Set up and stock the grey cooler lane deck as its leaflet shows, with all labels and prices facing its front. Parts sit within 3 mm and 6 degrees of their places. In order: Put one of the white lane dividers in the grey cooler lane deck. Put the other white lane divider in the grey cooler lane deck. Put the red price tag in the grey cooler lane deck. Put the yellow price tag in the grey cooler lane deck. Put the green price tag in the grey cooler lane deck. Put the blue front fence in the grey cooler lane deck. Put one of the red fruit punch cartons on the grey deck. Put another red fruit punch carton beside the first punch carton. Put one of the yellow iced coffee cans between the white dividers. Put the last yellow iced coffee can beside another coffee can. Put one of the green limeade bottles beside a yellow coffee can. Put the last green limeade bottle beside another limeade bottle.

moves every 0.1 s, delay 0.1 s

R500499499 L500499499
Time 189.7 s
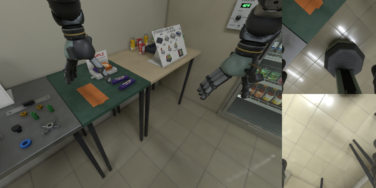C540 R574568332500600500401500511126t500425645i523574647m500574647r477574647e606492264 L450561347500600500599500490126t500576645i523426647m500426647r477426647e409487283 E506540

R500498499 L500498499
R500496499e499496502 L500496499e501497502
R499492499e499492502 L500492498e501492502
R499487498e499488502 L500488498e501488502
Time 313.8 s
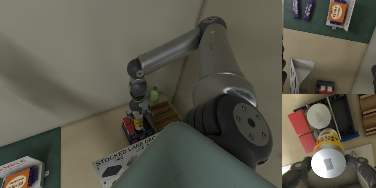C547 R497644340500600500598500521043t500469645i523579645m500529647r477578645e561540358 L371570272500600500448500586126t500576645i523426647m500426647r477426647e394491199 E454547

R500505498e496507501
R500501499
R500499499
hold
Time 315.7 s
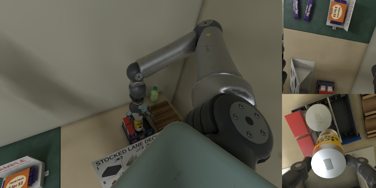C547 R496648341501600500597499523043t500469645i523579645m500529647r477578645e558543359 L371569272500600500448500586126t500576645i523426647m500426647r477426647e394491200 E454547

R500516500e497515502
R501518499e496513502
R500518498e493512502
R500517498e494514502
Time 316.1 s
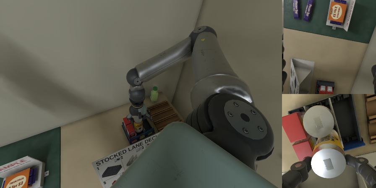C547 R496657341501600501597499524043t500469645i523579645m500529647r477578645e556549360 L371570272500600500448500586126t500576645i523426647m500426647r477426647e394491199 E454547

R500515498e498514501
R500513498e498511501
R500509499
R500503499
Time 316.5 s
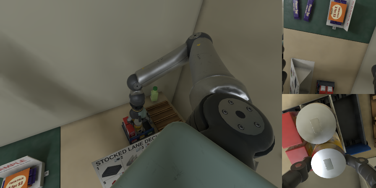C547 R496663341500600501597499524043t500469645i523579645m500529647r477578645e556553360 L371569272500600500448500586126t500576645i523426647m500426647r477426647e394491200 E454547

hold
hold
hold
Rt500514497i500499500m500479494
R501500499t500505499m500493498
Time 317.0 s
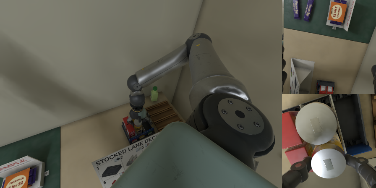C547 R496663341500600501597500524043t500469645i523578645m500529647r477578645e555554360 L371569272500600500448500586126t500576645i523426647m500426647r477426647e394491200 E454547

Rt500499500i500501500m500500501
Ri500501500m500501500
Rt500499500
Rt500499500
R500500499t500497500m500502500
Rt500493500i500508496m500507500r500508496
Rt500489500i500514492m500511500r500514492
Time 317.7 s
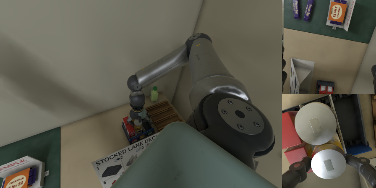C547 R496663341500600501597499524049t500465645i523579645m500532647r477578645e555554360 L371569272500600500448500586126t500576645i523426647m500426647r477426647e394491200 E454547

Ri500514492r500517489
Rt500494500i500512492r500516489
Ri500509493r500512491
R500497499t500499500i500508493
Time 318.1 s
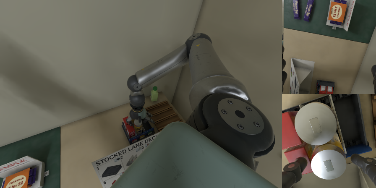C547 R496663341500600501597500524067t500457645i523594636m500542647r477595636e555554360 L371569272500600500448500586126t500576645i523426647m500426647r477426647e394491200 E454547

R500489499i500507494r500504497
R503480500i500507494
R513471502500501500500i500504496
R527467505500503500500
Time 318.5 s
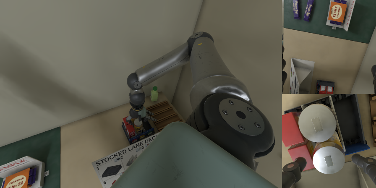C547 R496659341500600501597500524068t500456645i523601631m500542647r477603629e557552360 L371569272500600500448500586126t500576645i523426647m500426647r477426647e394491200 E454547

R545475508500505500500r500501499
R559486509500507500500
R565493505499507499500
R565497498499506499500r500502498
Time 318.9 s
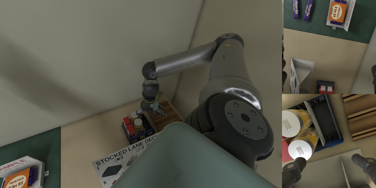C547 R518648345500600501599500516068t500456645i523602629m500542647r477601631e590554345 L371569272500600500448500586126t500576645i523426647m500426647r477426647e394491200 E454547

R563500489500505500500e559512444
R562502482500505500500e553499439
R561504477500505499500e543483440
R559505476501504499500e533474440
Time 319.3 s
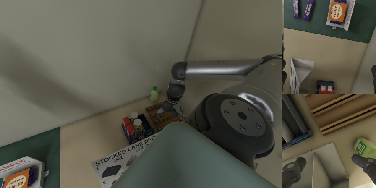C547 R545649340499600500600501508068t500456645i523602629m500542647r477601631e613554318 L370570272500600500448500586126t500576645i523426647m500426647r477426647e393491200 E454547

R554507479501503499500e525478444
R546510481500502499500e518489450
R530512487500502500500
R517512492
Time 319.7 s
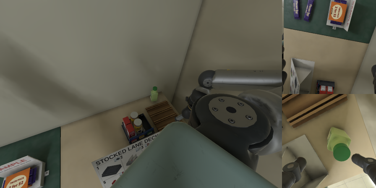C547 R567653332500600500600500504068t500456645i523602629m500542647r477601631e622547297 L370570272500600500448500586126t500576645i523426647m500426647r477426647e394492201 E454547

R507508496
hold
hold
hold
